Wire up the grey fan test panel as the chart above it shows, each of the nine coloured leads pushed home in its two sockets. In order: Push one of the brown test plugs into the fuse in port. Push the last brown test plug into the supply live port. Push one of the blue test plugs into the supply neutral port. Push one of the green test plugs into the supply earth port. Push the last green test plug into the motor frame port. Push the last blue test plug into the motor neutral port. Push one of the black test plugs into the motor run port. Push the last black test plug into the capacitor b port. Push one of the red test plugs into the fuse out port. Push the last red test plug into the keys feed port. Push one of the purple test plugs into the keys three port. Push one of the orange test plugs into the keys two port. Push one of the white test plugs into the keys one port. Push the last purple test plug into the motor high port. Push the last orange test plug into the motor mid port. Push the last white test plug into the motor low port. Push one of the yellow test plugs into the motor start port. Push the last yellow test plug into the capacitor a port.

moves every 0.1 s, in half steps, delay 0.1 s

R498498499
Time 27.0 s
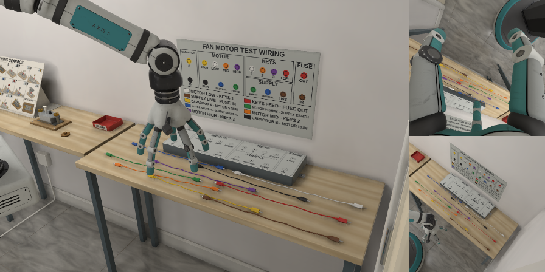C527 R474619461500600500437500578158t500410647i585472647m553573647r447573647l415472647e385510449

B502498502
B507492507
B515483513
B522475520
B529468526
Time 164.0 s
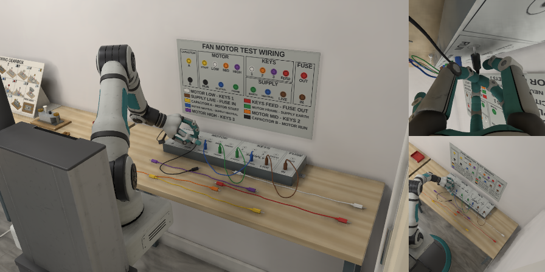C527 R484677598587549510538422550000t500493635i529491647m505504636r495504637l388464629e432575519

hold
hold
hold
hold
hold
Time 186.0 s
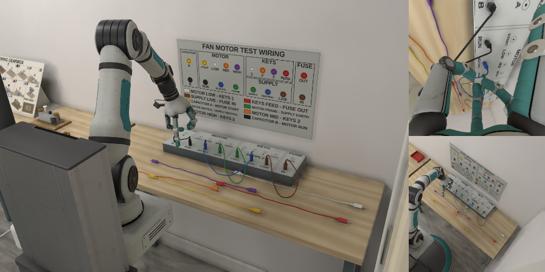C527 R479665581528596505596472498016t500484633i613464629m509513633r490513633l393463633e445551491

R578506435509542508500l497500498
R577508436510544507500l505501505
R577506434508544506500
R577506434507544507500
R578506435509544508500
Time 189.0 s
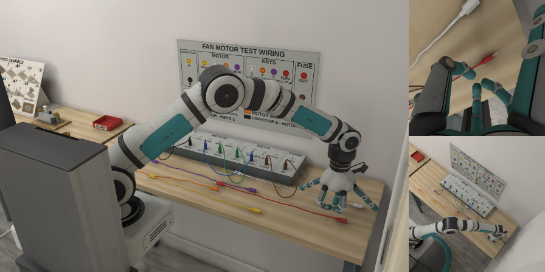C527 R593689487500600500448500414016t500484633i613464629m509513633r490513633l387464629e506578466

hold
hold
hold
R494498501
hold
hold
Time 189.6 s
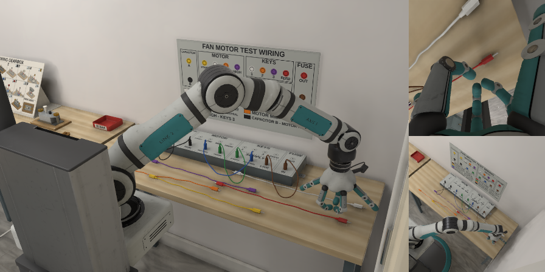C527 R593689487500600500448500414016t500484633i613464629m509513633r490513633l387464629e506578466

hold
R497520501500498500500
R497544501500496500500
R497550501500496500500
R499538502501496498500
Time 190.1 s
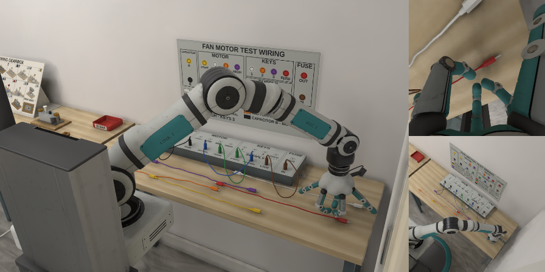C527 R593696487500600500450500413016t500484633i613464629m509513633r490513633l387464629e508582466

R497528501
R496518499
R497508498500500500500
hold
hold
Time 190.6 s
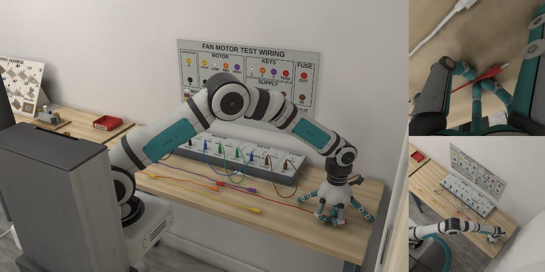C527 R593701487500600500451500413016t500484632i613464629m509513632r490513632l387464629e509584467

Rt500503500m498498500r502498500
Rt500505500m497496500r503496500
hold
Rt500505500m498496500r503496500
Rt500505500m497496500r503496500
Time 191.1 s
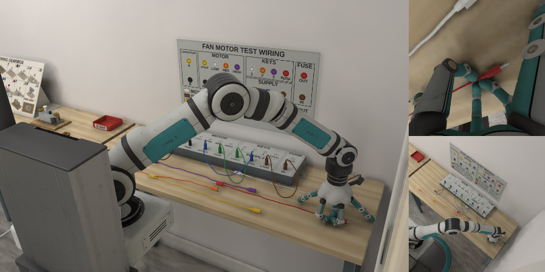C527 R593701487500600500451500413005t500490632i613464629m507508632r493508632l387464629e509584467

Rt500505500
Rt500505500m496496501r504496501
Rt500506499m495495501r505495501
Rt500501499r505494501
R497506501t500505496m495496497r504496496l501500501
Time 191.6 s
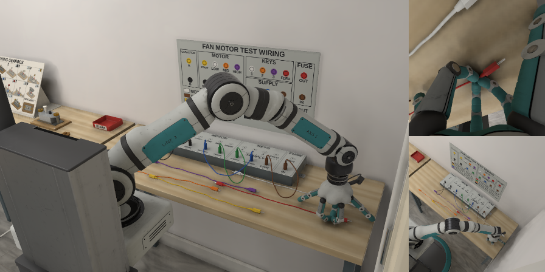C527 R593700487500600500451500413001t500491636i613464629m506506636r494506636l387464629e509583467

Rt500513489i497501503m491490491r508491490l505501504
Rt500519482i494502505m488486485r511487484l506502505
R497502501t500520480i494502505m487485483r513485482l506502505
R497494501i494502505l506502505
R496480502t500519482i494502505l506502505
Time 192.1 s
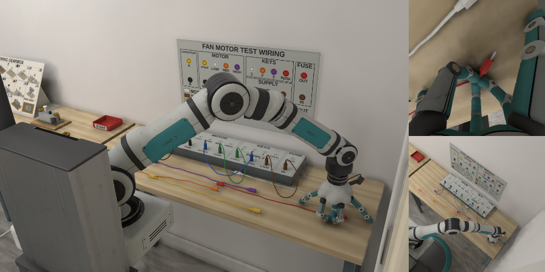C527 R593701487500600500451500413000t500493634i607466635m505504634r494505634l394466635e509583467

R494462501i494502505l506502504
R492444502i494502504l506502504
R489434505i495501503l507502504
R489446505i496501502l507502504
R494472501i495501503l507502504
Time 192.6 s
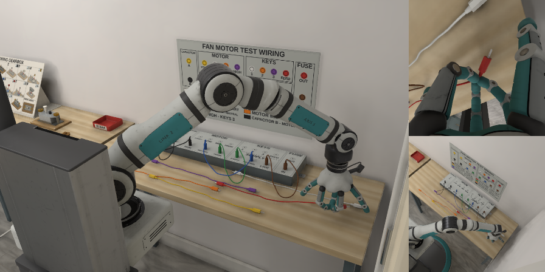C527 R591687488500600501451501413000t500494634i598468641m505504634r494505634l405469642e504576466

Ri495502503l507502504
R498498499i495502503
hold
Ri496501501l493498495
Ri497501501l489497493
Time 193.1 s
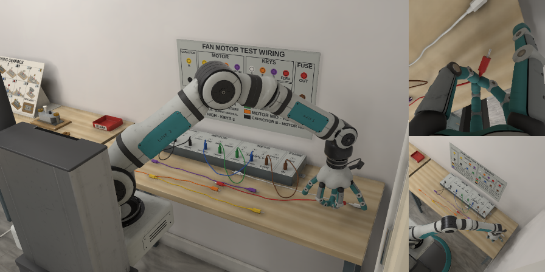C527 R591687488500600500451500413000t500494634i591470644m505504634r494505634l409470644e504576466

Ri484505506l488496492
Ri484505506l487496491
Ri484505505l488496491
Ri483505504m488485484l491497493
Ri483505503
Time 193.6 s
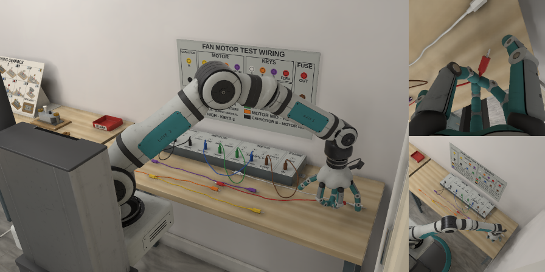C527 R591687488500600500451500413000t500494634i571477651m505504634r494505634l390464631e504576466

Ri483505502
Ri484505501
Ri486505501
Ri487504500
Ri488504500l500500499
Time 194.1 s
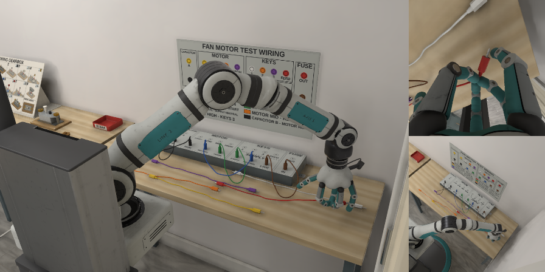C527 R591687488500600500451500413000t500494634i547484654m505504634r494505634l389464630e504576466

Ri488504500
R497496501i489504499
R497484498500494500500i488504499
R496466495500488500500i488504498
R496436492501480498500i489504498
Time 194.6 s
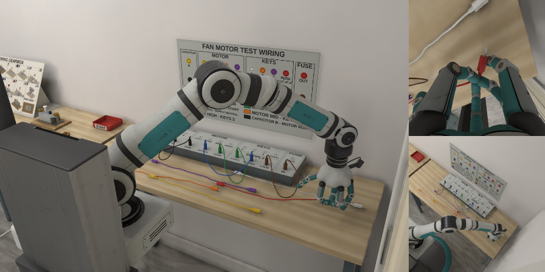C527 R591682488500600500457500410000t500494634i529491652m505504634r494505634l390464631e503574466

R493412488499472497500i488504497
R492398483499466497500i489503497
R490394479498464499500i489503497
R490394472498464499500i489502497
R486394467498464496500i489501497
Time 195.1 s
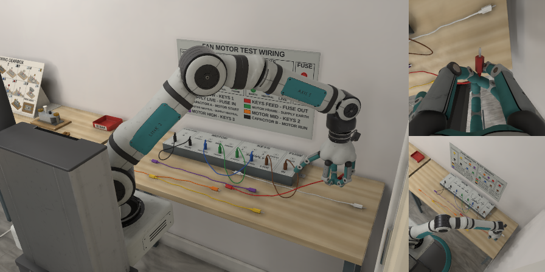C527 R589658483502600500485501401000t500495633i517495649m505504634r494505634l390464631e493563462

R485396461498464496500i488501496r512486483
R484398460496464495500i487502494
R487398459496462495500i486502492
R484400463496462495500i485503491
R485416475496462492500
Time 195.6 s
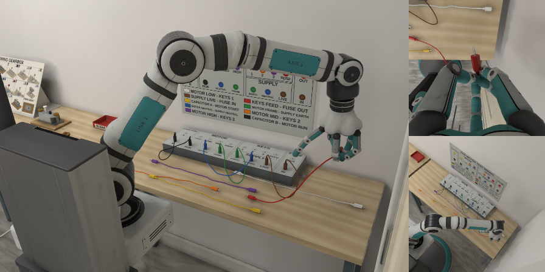C527 R586628472509600499523497403000t500496633i509497647m505504634r494505634l390464631e482554456

R486438495494462491500i485503491
R487472530492460487500
R488504560490456483500i485504491
R487524576488454482500
R487530583486456481500
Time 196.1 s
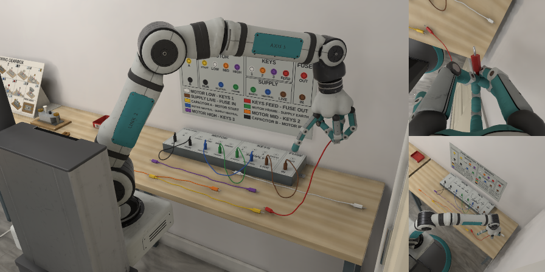C527 R583626484523597496559483421000t500496633i509497647m505504634r494505634l390464631e473549459

R487532586485456480500
R489534587483456479500
R489536584482456480500
R489534584479456481500
R489534584479458481500i487504492
